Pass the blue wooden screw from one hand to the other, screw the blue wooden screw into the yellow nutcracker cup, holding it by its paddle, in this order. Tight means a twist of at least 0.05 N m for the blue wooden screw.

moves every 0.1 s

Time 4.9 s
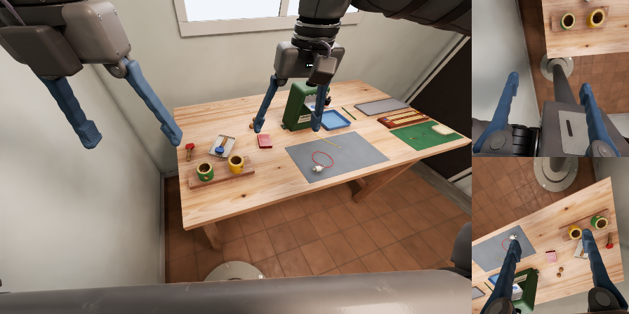C549 R532562326500600500400500496124e611514306 L459548300500600500600500504124e383517296

hold
R501502501500500501500 L501502502
R502504502500500504481 L502504506500501500480
R506510504500499509500 L504511514501502500500
R509516506501499514462 L507517523501503500475
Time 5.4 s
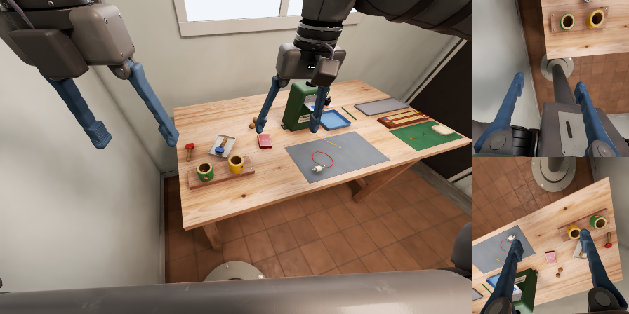C549 R532564326496600500400496496106e614516305 L460549301500600500600500504104e384518296

R512523508501498520500 L510526534502504500500
R512528509502499525480 L513534544502504500474
R511531509502499529500 L515540553502505500500
R508531509503501531476 L516544557503506499474
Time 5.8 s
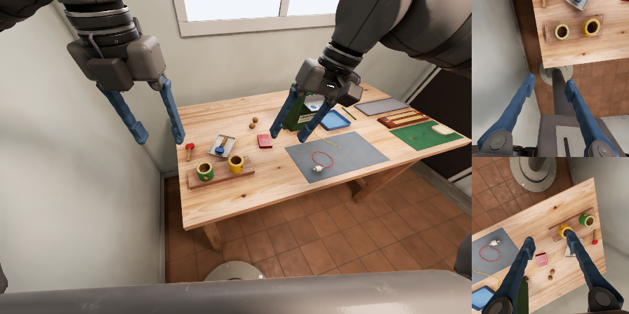C549 R536572329471596501404471494066e629532298 L463559314500600502600500499062e386523301

R504531509504502531500 L517545560503507499500e515526521
R500530508505504530490 L517546561504507499490e516527521
R496529507505506530500 L518547561504507500500e519527522
R493528507505508530500 L518547561504507500500
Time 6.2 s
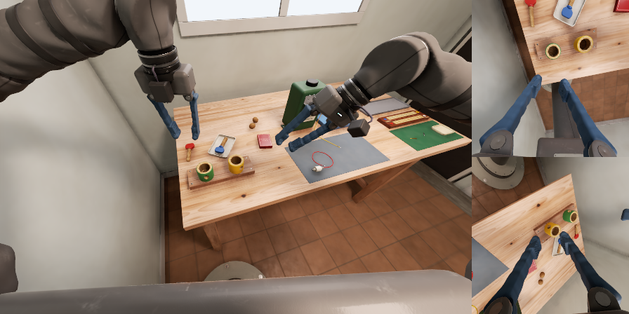C549 R536582332441580507419441494040e643549282 L469574334501600504600499491036e391531308

R489527507505509530500 L517546561504507499500
R486525508506511529500 L517546561504507499500
R483524509505513528500 L517546561504506499500
R481524509505515528500 L518547561504506499500
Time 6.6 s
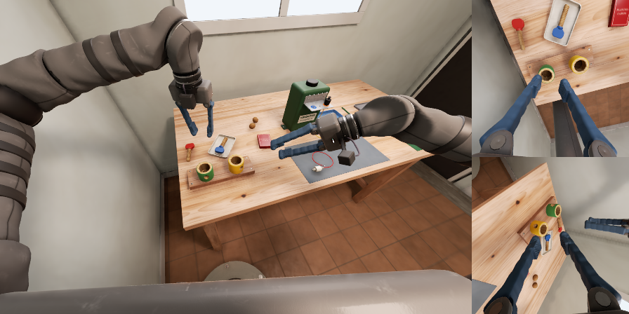C549 R532591334420557519442419498040e649557268 L475589354502600506599499483036e399538314

R479524510504516527500 L518546562504507499500e531528518
R477525510504518526500 L518546562504507499500
R478522509504517522500e496516507 L516542555504506500500
R480518506503516519500e494506516 L513536545504505500500
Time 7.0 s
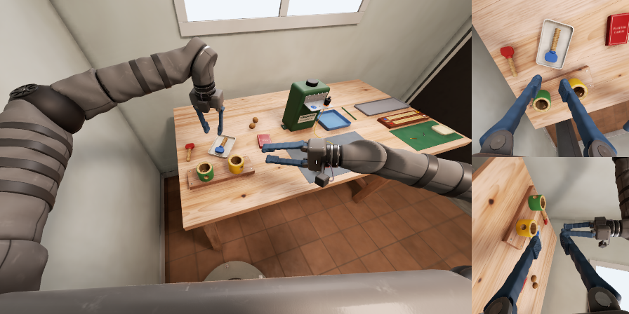C549 R525599338412531537468405503040e649563265 L481604373503600509597499476036e410547320

R483514504503514515500e492498523 L510530536504504500500e523512508
R485513503502513513500e491500526 L509527533503504499500e521500506
R485516504503516512500e486510531 L510532532503503499500e524492506
R483520504503520513500e480526536 L510537532502503499500e529485506
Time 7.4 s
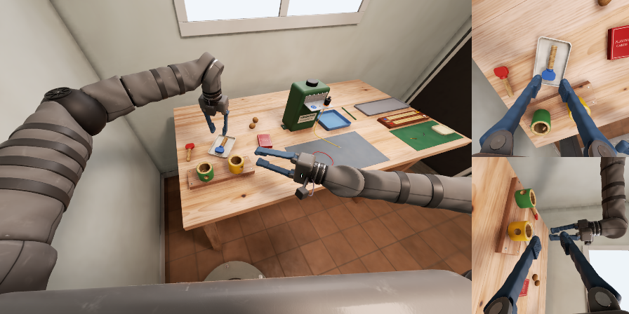C549 R520603339415515551485401503040e646564273 L484615385503599511596500471036e419548323

R483521503503523512500 L507538527502502499500e527489505
R485520501503523509500 L505534520502502499500e522494504
R489515500503518506500 L502525512e512500502
R492511499502513504500 L501518505
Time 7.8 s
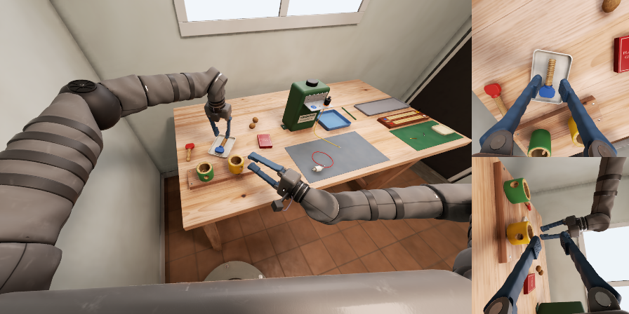C549 R514609340429504570497400502040e638576284 L486626392504599512595500469036e427546324

R496506500501508502500 L500510502
L501505500
hold
hold
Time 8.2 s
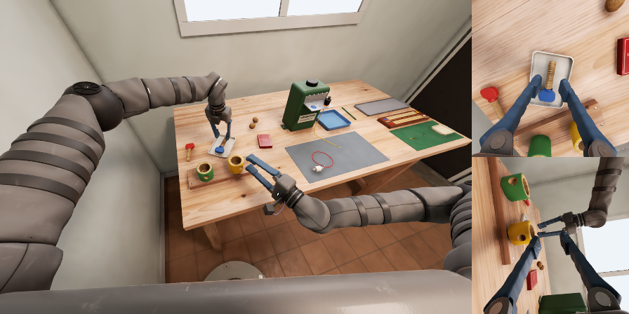C549 R514611340434502575499400502040e635581286 L486629393505599513595500469036e428547324

hold
L500504500
L500509500
L499518500
L500525500
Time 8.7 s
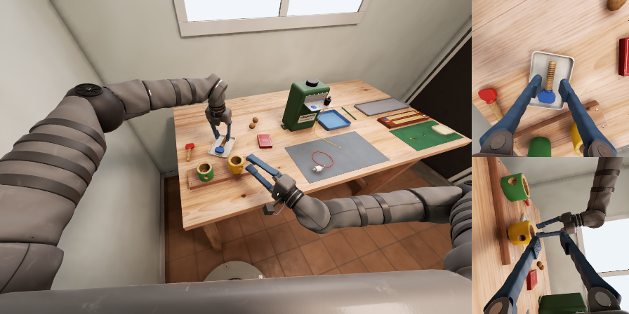C549 R514611340434502575499400502040e635581286 L486631393505599513595500469036e428548324

L500529500
L500527500
L499520501
L499513501
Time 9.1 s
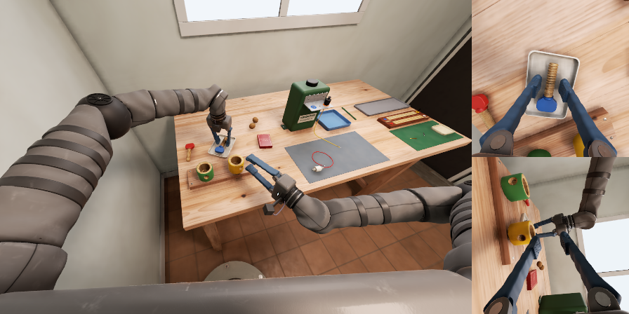C549 R513611340434502575499400502040e635581286 L486640393505599513595500469036e429554325

hold
L500503500
hold
L500501500500500500464
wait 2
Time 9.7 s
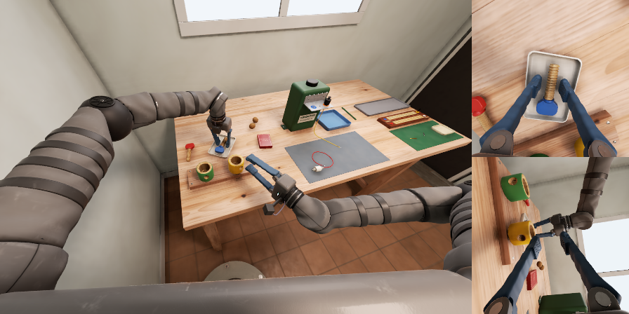C549 R513611340434502575499400502040e635581286 L486642393504599513595500469036e429555325

hold
hold
hold
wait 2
L500496500
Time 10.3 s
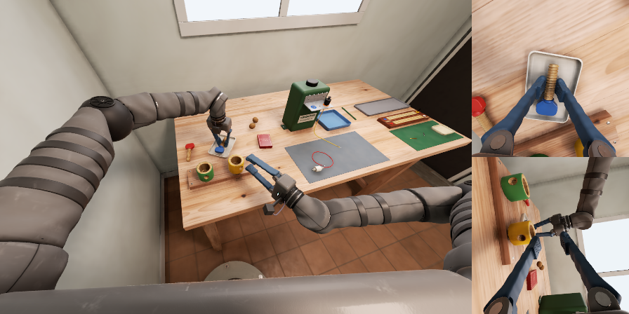C549 R514611340434502575499400502040e635581286 L486642393505599513595500469018e429555325

L500491500
L500481500
L500472499
L500461499500499500500
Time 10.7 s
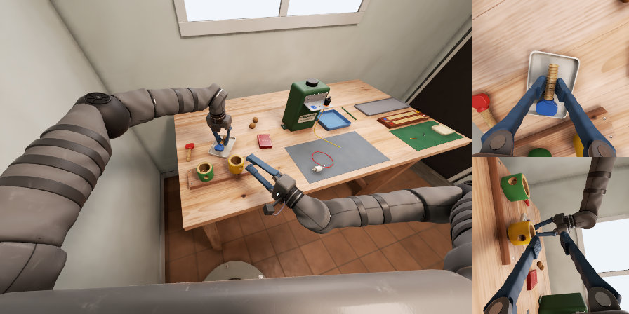C549 R514611340434502575499400502040e635581286 L486637393505599513595500469018e428552325

L501454498500498500500
L503452492500493500500
L506455485499488501500
L509463473499479501500
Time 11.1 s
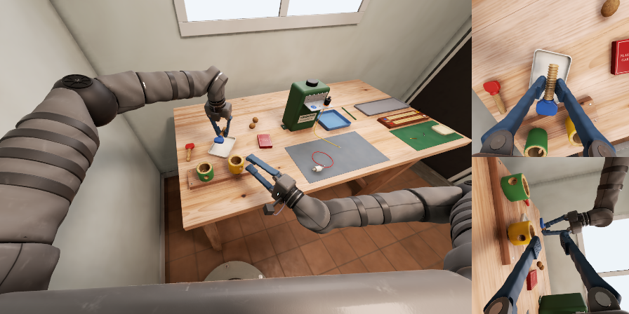C549 R513611340434502575499400502040e635581286 L487622391504599514597500475018e426542324

L513471464499472500500
L517481453500463500500
L519487447500458500500
L520492443499455500500e503490499
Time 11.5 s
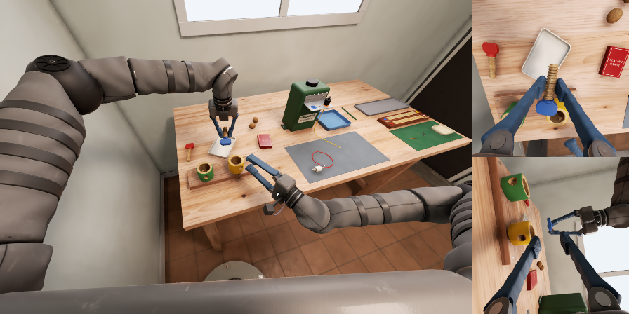C549 R514611340434502575499400502040e635581286 L492614377498599515599500512018e425534322

L520494444499456500500
L517495451499461500500
L515496459499467500500
L510497471499476500500
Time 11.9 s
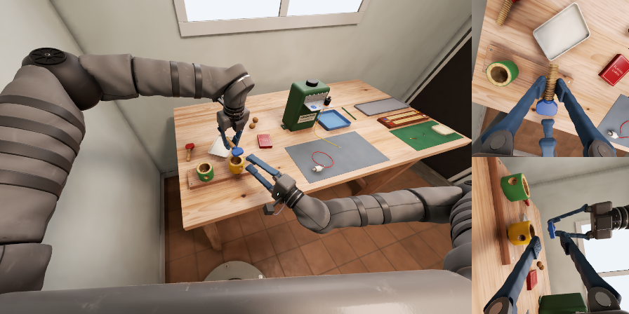C549 R514611340434502575499400502040e635581286 L497612360492599512584500555018e426532322

L507498480499484500500
L504499489500491500500
L502500495
hold
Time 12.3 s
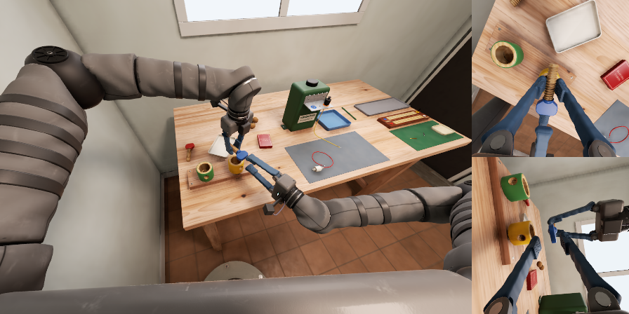C549 R514611340434502575499400502040e635581286 L499612355490599511575500566018e428532322

hold
hold
L502500498
L505500495500501501500
L510501490500501502500
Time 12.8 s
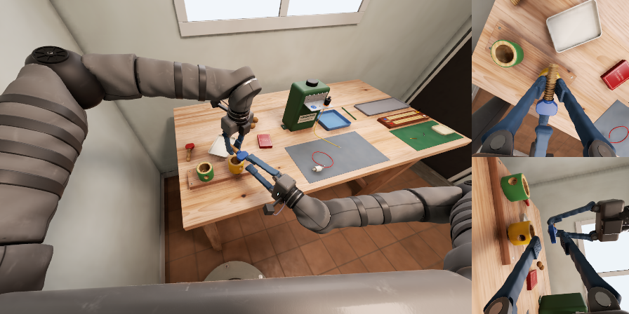C549 R513611340434502575499400502040e635581286 L500612355490599511575500567018e428532322

L514501486500501503500
L516502483500501503500
L515501483
L512501487
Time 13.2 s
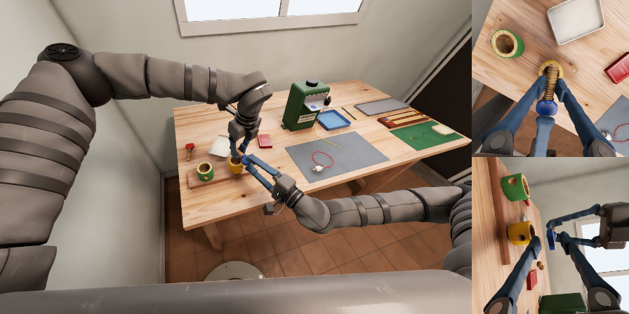C549 R514611340434502575499400502040e635581286 L504612350487599511575502566018e433531323

L508500492
L504500496
hold
hold
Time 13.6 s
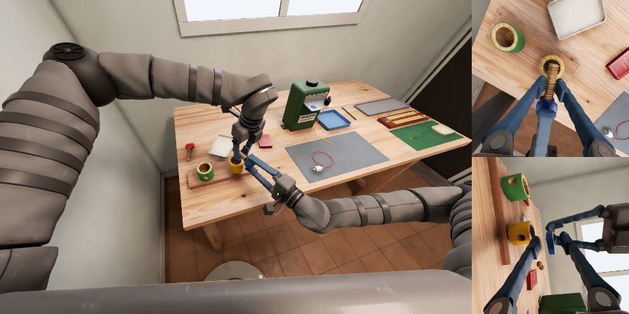C549 R513611340434502575499400502040e635581286 L506612348487599511576503566018e435531323

R500500500500500500460
hold
hold
hold
hold
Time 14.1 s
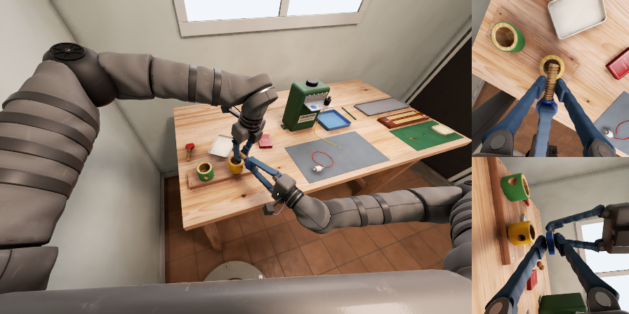C549 R513611340434502575499400502011e635581286 L506612348487599511576503565018e435531323

hold
hold
hold
L500500500500500500524
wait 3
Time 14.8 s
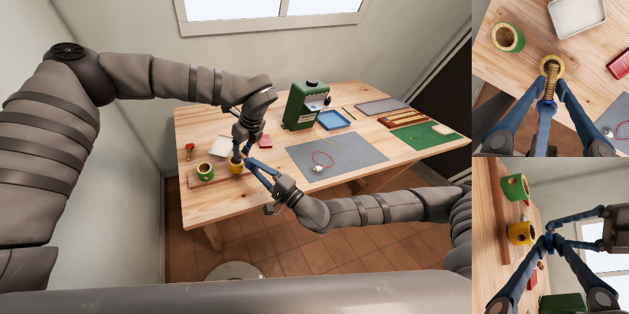C549 R513611340434502575499400502010e635581286 L506612348487599511575503566032e435531323

hold
hold
L500498500
L500495500
L499488500
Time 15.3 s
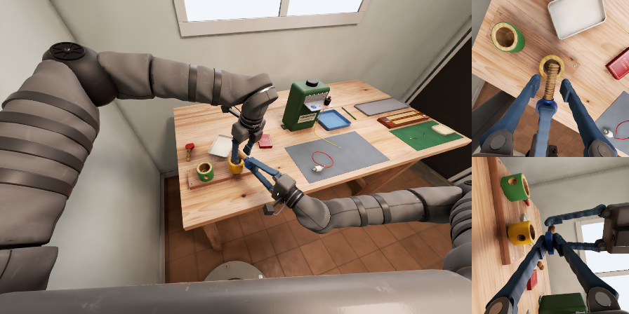C549 R513611340434502575499400502010e635581286 L506612348487599511576503565042e435530323

R500500499 L498480499
R503502496 L494472495
R507505491 L488466489
R514510484 L480464481
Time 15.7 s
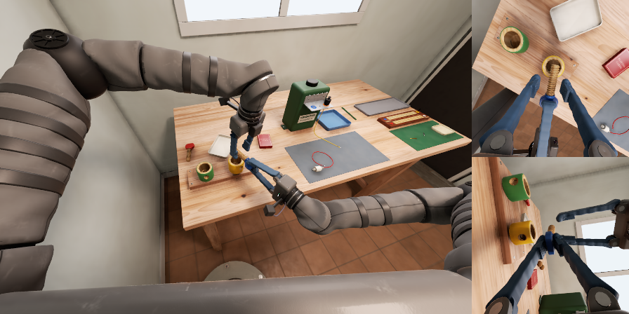C549 R514611338434502575499400502010e636581285 L505604346487599511575502566042e433525321

R520515478 L471465473e468478488
R522520475 L464468467e461480485
R520525477 L459470464e457482483
R515528483 L459473465
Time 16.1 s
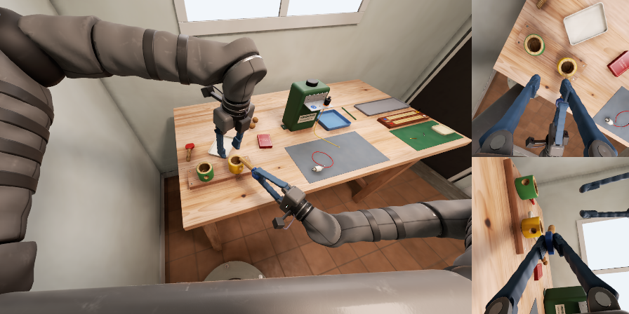C549 R521617331434502575499400502010e640581278 L494593337488599512576502565042e421518316

R509530490 L463475468499500501500
R505528495 L470481474
R502524498 L479486481
R501518499 L487492488
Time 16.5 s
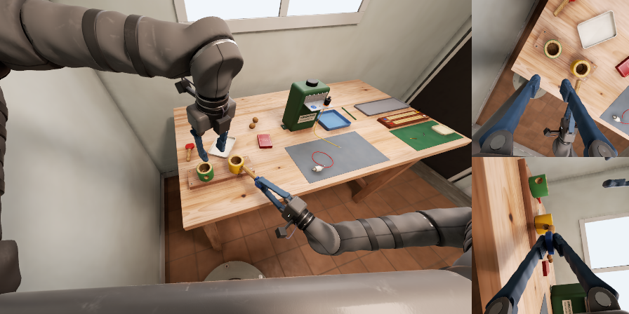C549 R523626329434502575499400501010e639585276 L484586328488599512576502565042e409514311

R500512500
R500507501
hold
hold
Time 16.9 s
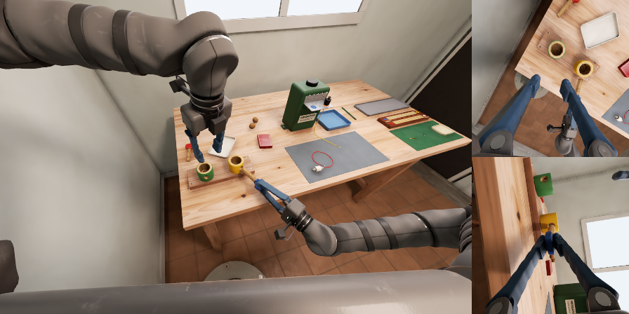C549 R523630329434502575499400502010e639586276 L482585326487599511576503565042e408513310

hold
hold
R499500501500499500500
R498499502499499499500
R496499504
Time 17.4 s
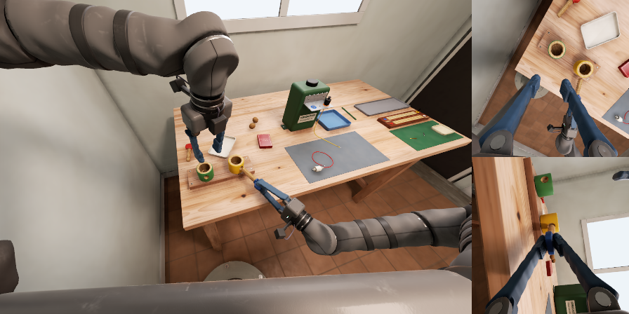C549 R523630329433503574498400502010e638586277 L482585326487599511576503565042e408513310

R496499505498499498500
R495499505
R496500505
R496500504500500500500
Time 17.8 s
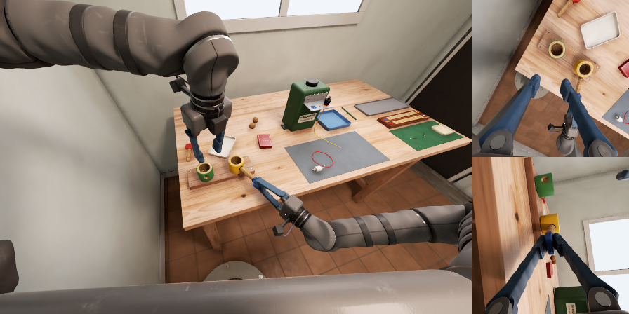C549 R521630331433505574497400503010e638585278 L482585326487599511576503565042e408513310

R497500504
R497500504
R497500504e497500507
R497500504
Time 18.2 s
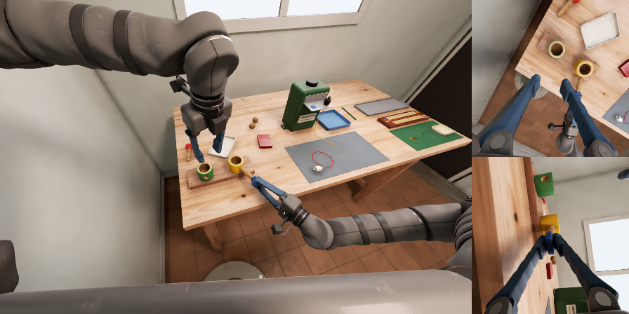C549 R521630332433504574497400503010e637586279 L482585326487599511576503565042e408513310

R500500500
hold
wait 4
R500500501496501504500
R499500501491501510500
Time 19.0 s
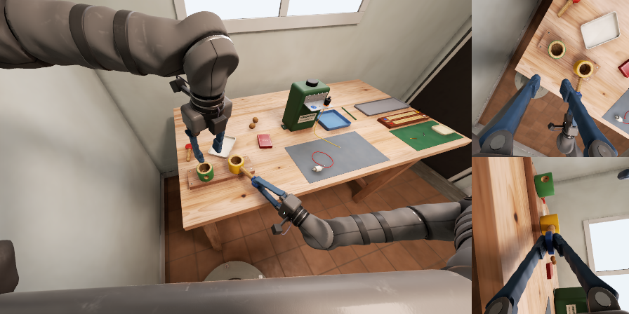C549 R521630332433504574498400504010e637586280 L482585326487599511576503565042e408513310

R499500501482502519500
R499501501474503528500
R499501501465504538500
R499501501459504546500
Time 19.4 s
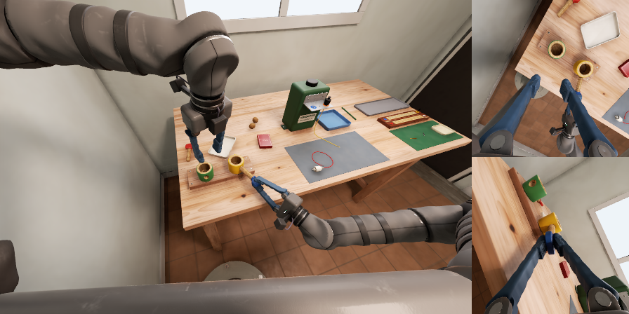C549 R521630332433504574525407528010e638587278 L482585326487599511576503565042e408513310

R499501501454504551500
R499501501451504553500
R499501501450504554500
R499501501449504555500e500508491
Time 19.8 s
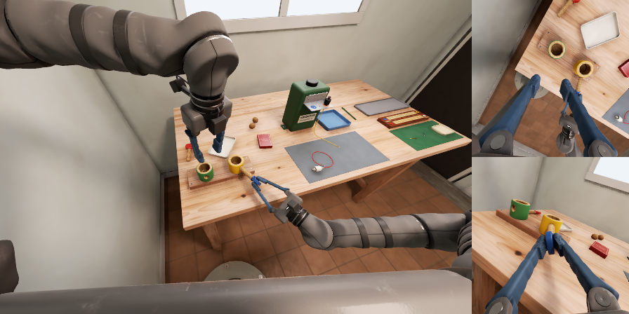C549 R520630332433504574567461563010e638590273 L482585326487599511576503565042e408513310

R499501501450504555500e500507491
R499501501450504555500e500507492
R499501501450504555500
R499501501450504555500
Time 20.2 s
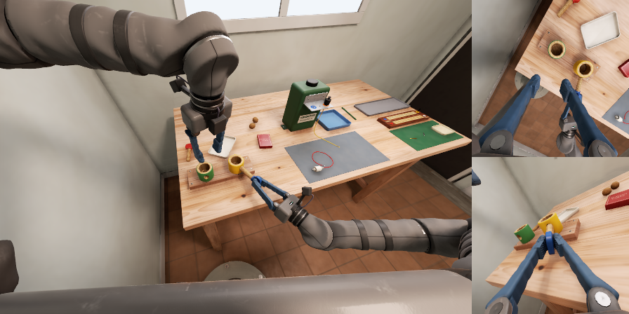C549 R520630332433504574568543559010e639592270 L482585326487599511576503565042e408513310

R499501501451504554500
R499501501452504552500
R499501501457503548500e499506492
R499501501463503541500
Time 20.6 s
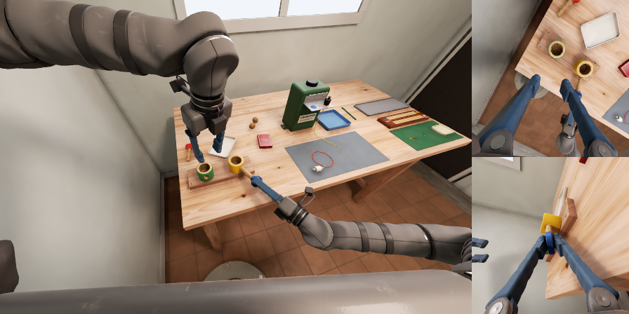C549 R520630332433505574527595518010e639594266 L482585326487599511576503565042e408513310

R499501501476503528500
R499501501487502514500
hold
hold
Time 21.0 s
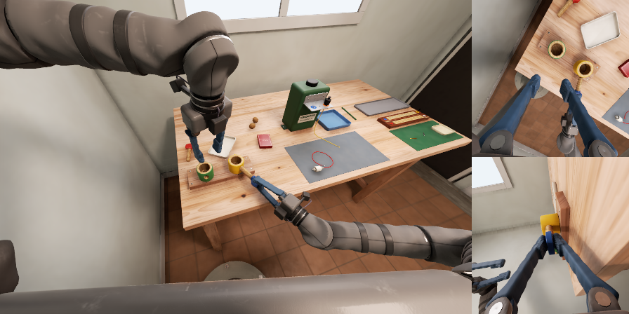C549 R520630332433504574503600497010e639595265 L482585326487599511576503565042e408513310

hold
R500501500500501500540
R500501500502501497540
R500501500516500482540
R500501500532499464540
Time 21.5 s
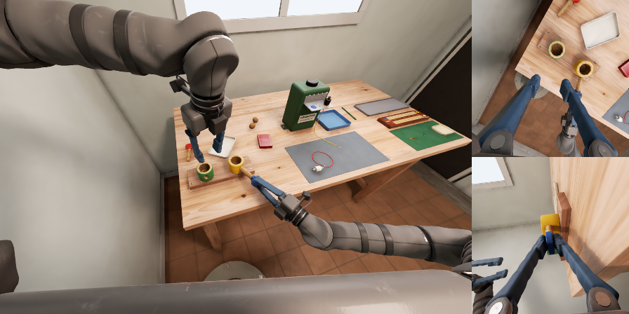C549 R520630332433504574512599505014e639595265 L482585326487599511576503565042e408513310

R500501500544498450540e499494511
R500500500550497444532
R501500500551497443500
R500500500551497443500
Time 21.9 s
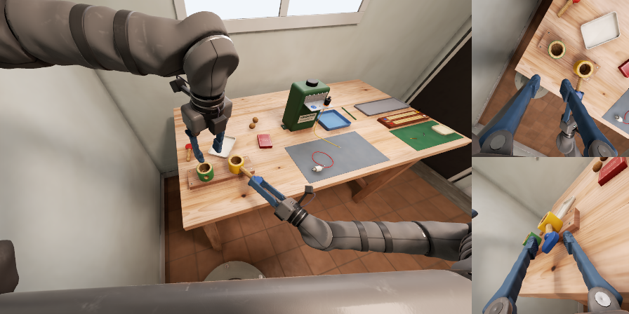C549 R520630332434504575563558552056e639593269 L482585326487599511576503565042e408513310

R500500500551497443500e499493512
R500500500551497443500e498492513
R500500500551496442500
R500500501551496442500
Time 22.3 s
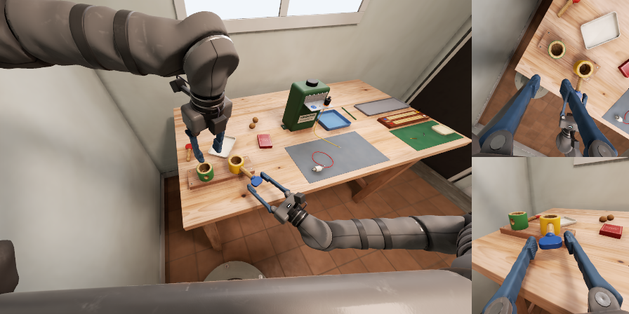C549 R520630332434504575572475565056e638591273 L482585326487599511576503565042e408513310

R500500500551496442500
R500500500551497443500
R500500500551497443500e497492513
R500500500549497445460e497492514
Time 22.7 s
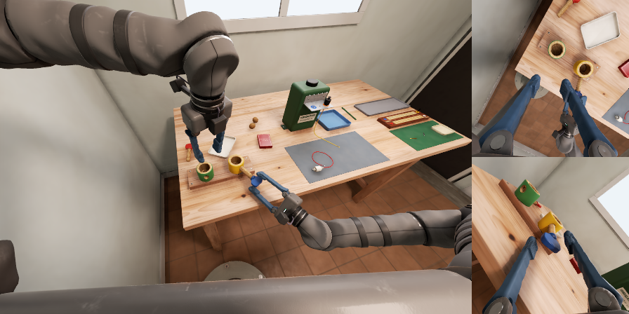C549 R520630332434504575530410531056e637589276 L482585326487599511576503565042e408513310

R500500501538497457460e498492512
R500500500522498475460
R500500500496500504500
R500500500473502530460
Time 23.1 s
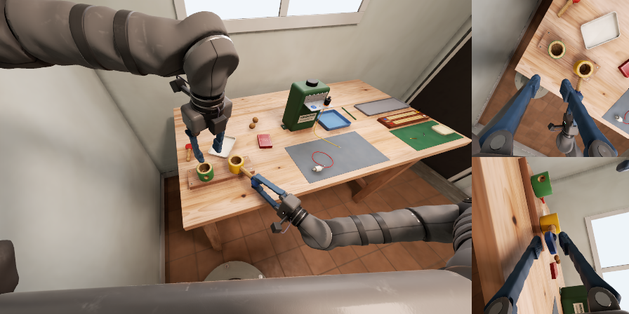C549 R520630332434504575507401512021e637587279 L482585326487599511576503565042e408513310

R500500500457503548473
R500501500451503555500e502507489
R500501500449503557500e502507490
R500501500448504557500e502506490
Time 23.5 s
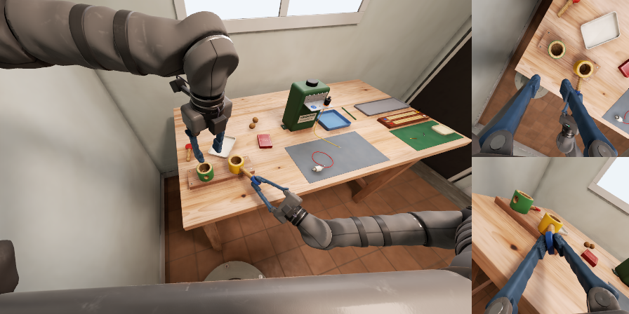C549 R520630332433504574559442556011e638589275 L482585326487599511576503565042e408513310

R500501500448504557500e502507488
R500501500448504557500e501508488
R500501500449504557500e501508488
R500501500449504557500e501508488
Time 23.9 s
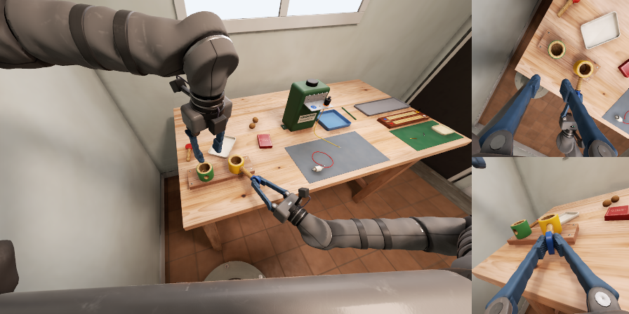C549 R520630332433504574573525564011e638592272 L482585326487599511576503565042e408513310

R500501500449504557500e501507489
R500501500448504557500
R500501500448504558500
R500501500451504555540
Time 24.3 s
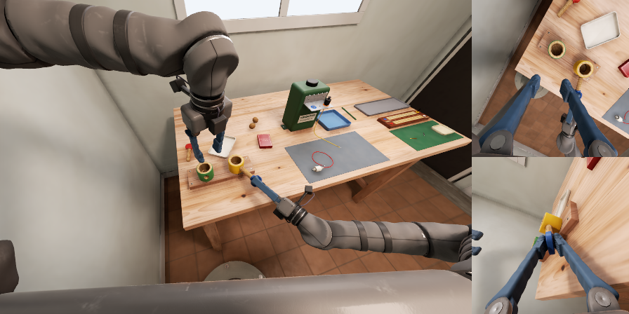C549 R520630332433505574535590526011e639594268 L482585326487599511576503565042e408513310

R500501500462503543540
R500501500478502525540
R501500500503500496540e500498503
R500499500526498471522e500495509
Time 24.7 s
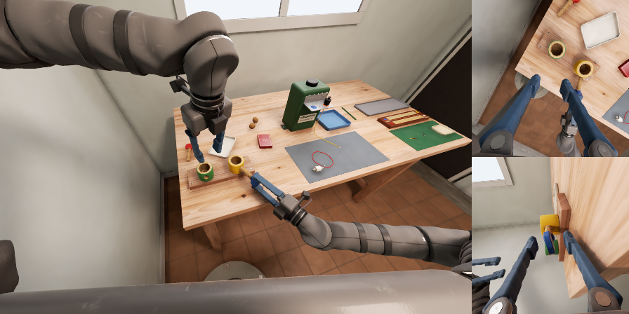C549 R520630332434505575513599506056e638596265 L482585326487599511576503565042e408513310

R500499500543497453500e500492512
R500500500549497445500e499493512
R500500500551497443500
R500500500551497443500
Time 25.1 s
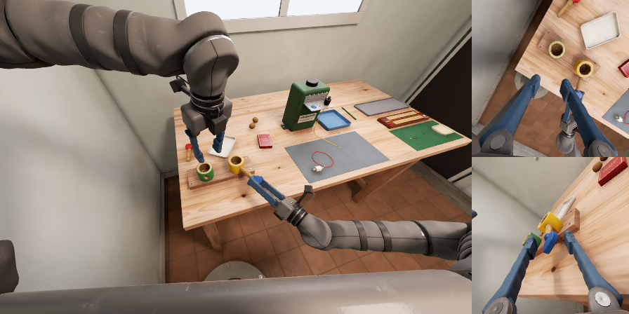C549 R520630332434504575563558552056e638593269 L482585326487599511576503565042e408513310

R500500500551496443500
R500500501551496443500e499492513
R500500501551497442500e498492514
R500500500551497443500e498492514
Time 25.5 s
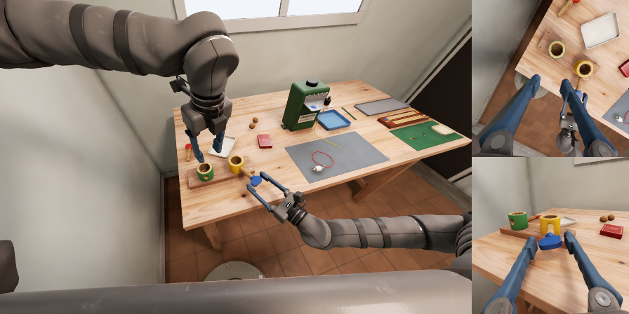C549 R520630333434504575572475565056e638591273 L482585326487599511576503565042e408513310

R500500500551497443500
R500500500551496443500
R500500500551496442500
R500500500549497445460e497491513
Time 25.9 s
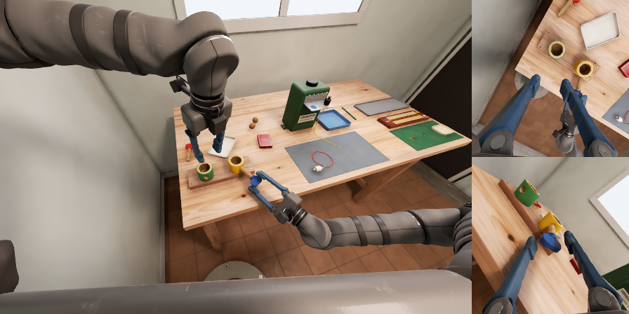C549 R520630332434504575530410531056e637589277 L482585326487599511576503565042e408513310

R500500500538498457460
R500500500525498472460
R500500500512499486500
R500500500
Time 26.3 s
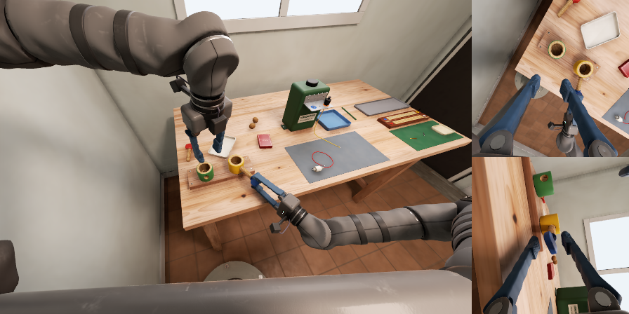C549 R520630332434504575498400504033e637587280 L482585326487599511576503565042e408513310

R500500500501500498463
hold
R500501500
R500501500500500500500
R500501500500500500497
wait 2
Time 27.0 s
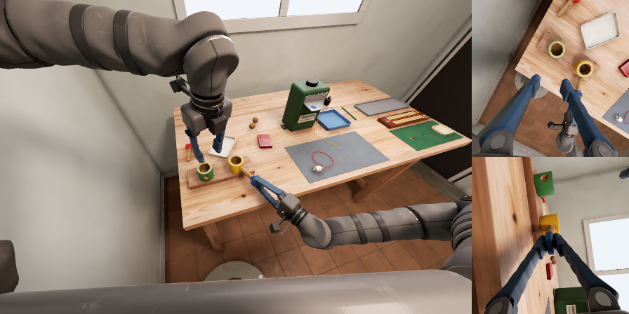C549 R520630333434504575497400503011e637587280 L482585326487599511576503565042e408513310

R500501500484501518500
R500501500468502536500
R500501500454503551500
R500501500449504556500e502508488
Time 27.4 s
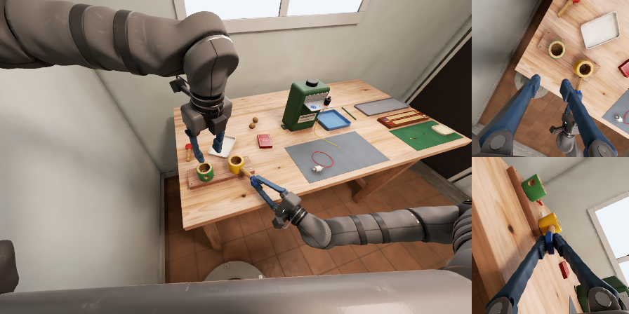C549 R520630333433504574527408529011e637588278 L482585326487599511576503565042e408513310

R500501500448504557500e502508489
R500501500448504558500e501508489
R500501500448504558500e501508488
R500501500448504557500e501508488
